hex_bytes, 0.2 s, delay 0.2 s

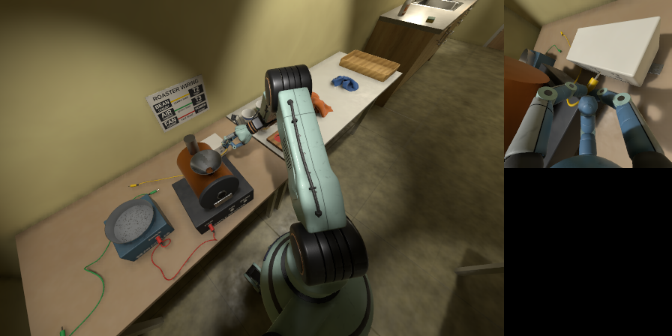R -132 645 591, -81 55 -19, 47 81 35, 11, tips 0 -10 140, -1 10 143, 18 -10 95. Base. Camera 772, 0 82 58, 100 0 0

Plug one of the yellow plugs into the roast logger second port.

7738C38188DB7C07F2FFF800800800800800800800800800800800800
